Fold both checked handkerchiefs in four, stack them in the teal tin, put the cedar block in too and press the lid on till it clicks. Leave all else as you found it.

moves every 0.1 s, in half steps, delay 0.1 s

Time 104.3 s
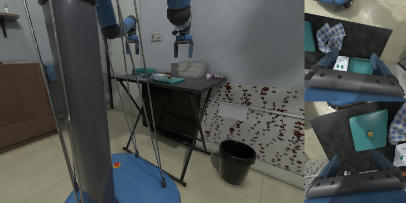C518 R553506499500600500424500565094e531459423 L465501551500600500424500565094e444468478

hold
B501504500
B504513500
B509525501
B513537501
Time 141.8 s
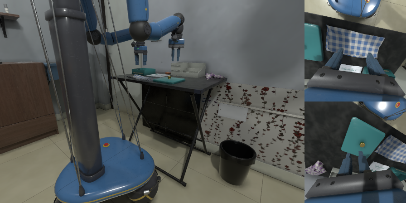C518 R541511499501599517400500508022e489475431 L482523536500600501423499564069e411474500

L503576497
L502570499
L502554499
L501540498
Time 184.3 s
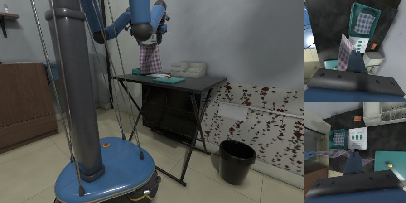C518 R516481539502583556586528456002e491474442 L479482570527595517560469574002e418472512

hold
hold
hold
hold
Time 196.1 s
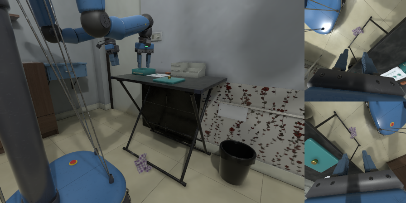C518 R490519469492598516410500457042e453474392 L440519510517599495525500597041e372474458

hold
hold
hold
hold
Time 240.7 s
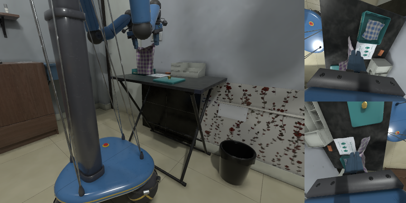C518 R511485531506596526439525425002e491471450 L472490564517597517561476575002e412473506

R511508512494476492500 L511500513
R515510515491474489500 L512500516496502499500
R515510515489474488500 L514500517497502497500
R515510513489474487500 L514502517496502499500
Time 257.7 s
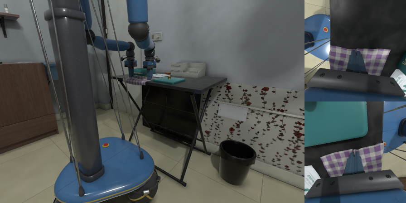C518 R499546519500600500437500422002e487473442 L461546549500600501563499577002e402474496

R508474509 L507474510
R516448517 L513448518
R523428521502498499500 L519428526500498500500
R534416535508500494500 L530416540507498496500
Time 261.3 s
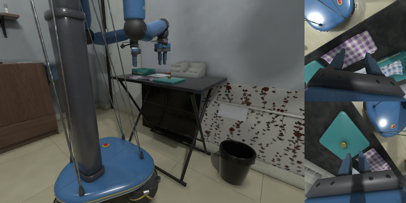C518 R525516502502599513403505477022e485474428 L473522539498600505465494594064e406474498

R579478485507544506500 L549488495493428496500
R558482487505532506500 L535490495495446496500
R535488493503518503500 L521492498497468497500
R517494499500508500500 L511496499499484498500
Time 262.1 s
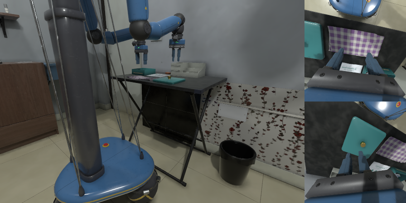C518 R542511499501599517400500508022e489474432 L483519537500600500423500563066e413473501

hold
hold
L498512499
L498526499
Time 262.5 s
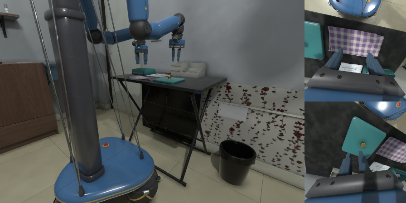C518 R542511499501599517400500508022e489474432 L483520537500600500423500564069e412473501

L496550499500498500500
L496568499500496500500
L497574497
L499568498
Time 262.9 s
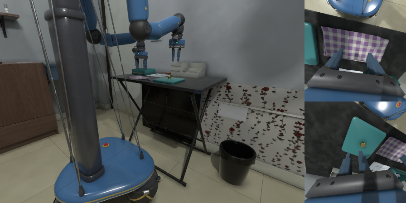C518 R542511499501599517400500508022e489474432 L482534537500600500422500562069e411473501

L498554499
L500540500
L500532500
L500526500
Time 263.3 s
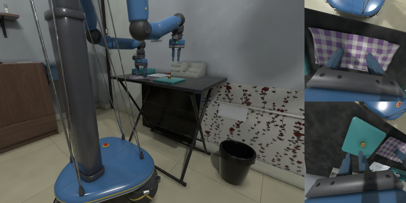C518 R542511499501599517400500508022e489474432 L482543537500600500422500562069e411473501

L500516500
L500510500500498500497
L498508499500498500509
L498508499500500500490
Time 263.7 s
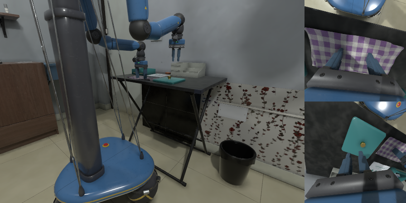C518 R542511499501599517400500508022e489474432 L482545537500600500421500562069e412473501

hold
L500508500
hold
hold
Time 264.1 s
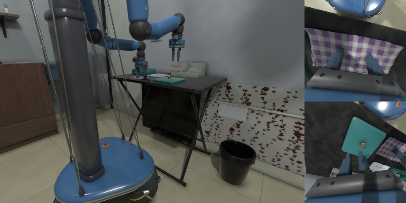C518 R542511499501599517400500508022e489474432 L482545537500600500421500562064e412473501

hold
L498508501500500500490
L498508501500500500490
L498508499499500502494
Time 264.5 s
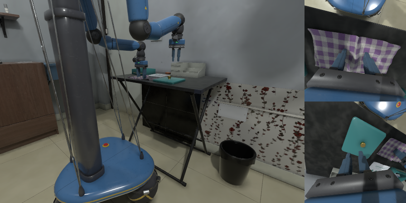C518 R542511499501599517400500508022e489474432 L482545537500600500421500562050e412473501

hold
L498510499500500500490
L498510501500500500490
L498510501499500502494
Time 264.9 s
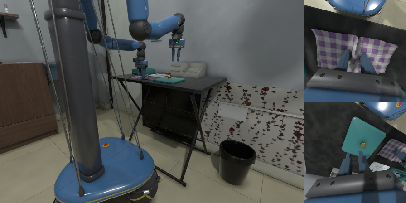C518 R542511499501599517400500508022e489474432 L483545537500600500421500562034e412473501

hold
L498508499500500500490
L498508499500500500490
L496510501500500500494
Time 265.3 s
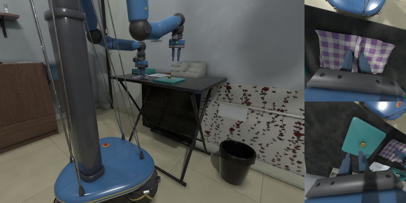C518 R542511499501599517400500508022e489474432 L483545538500600500421500562019e413473501

hold
L496510501499500502493
L498510501499500502493
hold
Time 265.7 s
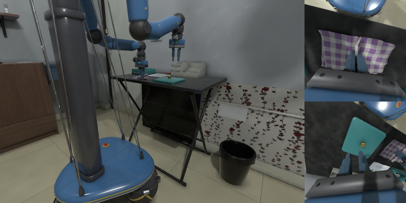C518 R542511499501599517400500508022e489474432 L483545538500600500421501562008e413473502

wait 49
L498504499
L500500500500500500500
hold
L500498500
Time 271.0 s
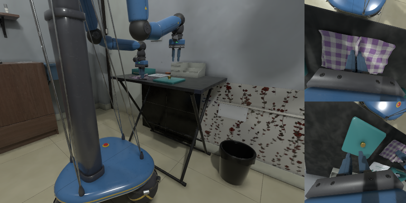C518 R542511499501599517400500508022e489474432 L483545538500600499421501562007e413473502

L500492500
L499482502500502500495
L499450512501508502500
L500416523503514503500
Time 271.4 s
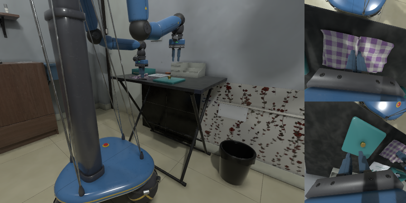C518 R542511499501599517400500508022e489474432 L483543538500600499422501562006e413473502

L501404532503520503500
R501498496 L501410540505526506500
R509486482502502501500 L502428552506534508500
R521474464502506501500 L502448565508540509500
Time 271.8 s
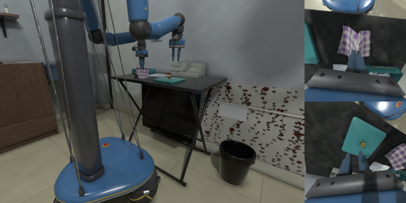C518 R542511499501599517400500508022e489474432 L483524545498600503432497573003e415473504

R533458443504508499500 L503458582512550508500
R542446427507510498500 L505464593515558506500
R546440420508510494500 L507470600517564505500
R544440421511510491500 L508474604520566504500
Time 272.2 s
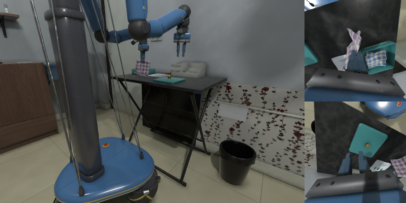C518 R550501484504598521401501515022e487474429 L484513565496599514470486594003e423470512

R538450432512510489500 L508482602518564501500
R533460445510508488500 L509488598519562499500
R525466455506506487500 L510492596520562497500
R522472460505506489500 L510494595518562497500
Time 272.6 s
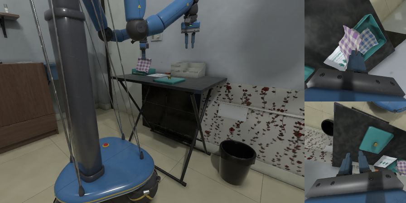C518 R558490470513595529403507521022e485474427 L486509587505596527517472595003e426468519

R520476466504504493500 L512494589514560494500
R519478470502504494500 L510496580513554491500
R512484479502504494500 L508496559510540493500
R506490487 L506498537507524496500
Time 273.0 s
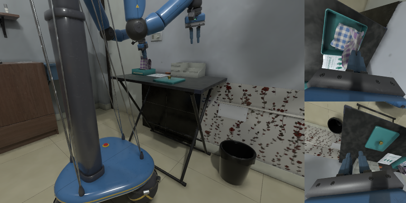C518 R562485464519593531404512525022e486474428 L488508605520593531550463578003e426466525

R504494493501500498500 L503498518505512497500
hold
hold
hold
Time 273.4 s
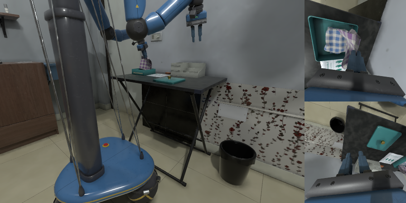C518 R563484462521592532404513525022e486474428 L489508610526591532558459570003e426465528

hold
hold
hold
hold
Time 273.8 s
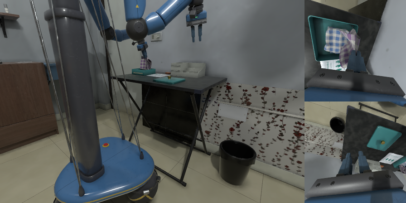C518 R563484462521592532404513525022e486474428 L489508610526591532558459570003e426465528

hold
hold
hold
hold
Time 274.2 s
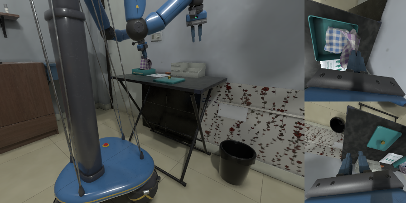C518 R563484462521592532404513525022e486474428 L489508610526591532558459570003e426465528

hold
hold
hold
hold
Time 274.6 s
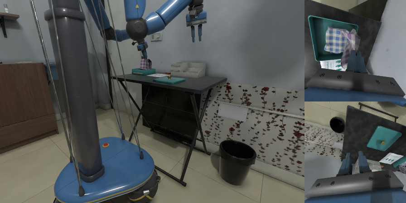C518 R563484462521592532404513525022e486474428 L489508610526591532558459570003e426465528

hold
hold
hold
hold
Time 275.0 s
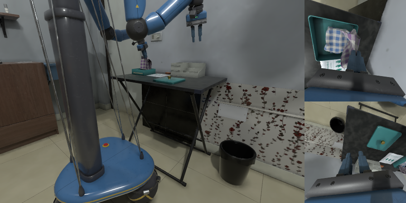C518 R563484462521592532404513525022e486474428 L489508610526591532558459570003e426465528

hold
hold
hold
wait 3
L507496506
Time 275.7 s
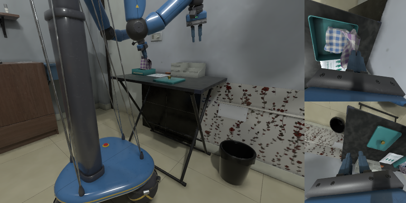C518 R563484462521592532404513525022e486474428 L489508610526591532558459570003e426465528

L518490518
L530480532
L542474541
L551482554
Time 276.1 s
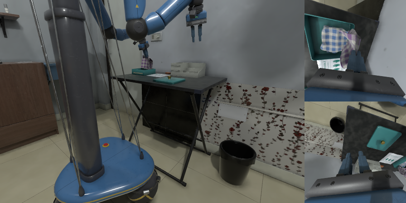C518 R563484462521592532404514525022e486474428 L492506613526591532558459570003e429462532

L553496561502502499500
L543510552504502495500
L531520538506500495500
L513528518506498495500
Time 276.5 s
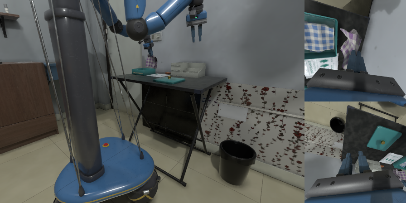C518 R563484462521592532404513525022e486474428 L504505625527591532558458570003e438451543

L500532500506500495500
L490534491506500495500
L486530483505500497500
L474528468505500497500
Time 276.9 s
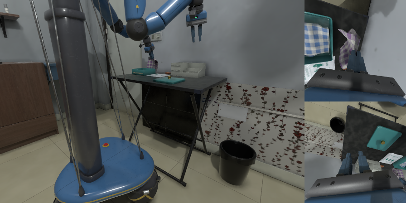C518 R563484462521592532404513525022e486474428 L504513627530588536556453568003e437453542

L459526453506500495500
L453526445506500495500
L453524445503500497500
L457526448503500497500
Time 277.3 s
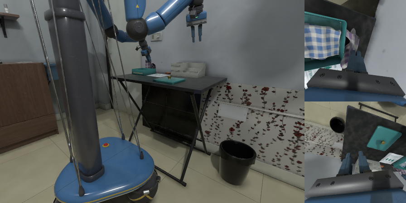C518 R563484462521592532404513525022e486474428 L496519616532586540555449566003e426464528

L460530451503500497500
R500500500 L463532454503500497500
L463530456
L460528451502500499500
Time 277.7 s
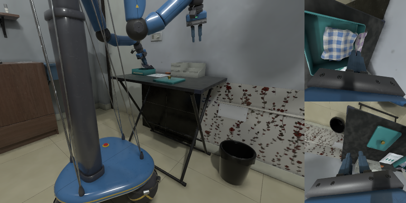C518 R563484462521592532404513525022e486474428 L487525605534584542553446565003e417470516

L460526451
L466526459502500499500
L477526472
L493530490
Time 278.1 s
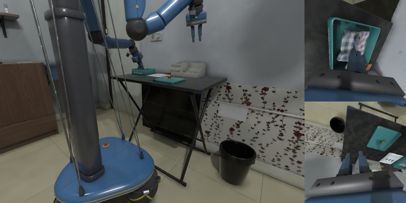C518 R563484462521592532404513525022e486474428 L479531596535583543553444564003e410473507

L505532506
L508524509
L505514506
L501506502
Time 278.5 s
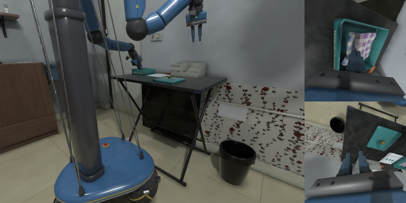C518 R563484462521592532404513525022e486474428 L479537596535583543553444564003e411473508

hold
hold
hold
L500500500500500500510
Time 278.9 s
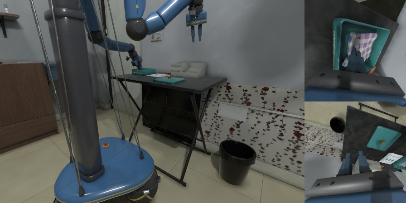C518 R563484462521592532404513525022e486474428 L479537596535583543553444564003e411473509

L500500500500500500508
L500500500498500501500
L499500498498500501513
L499498498498500501500
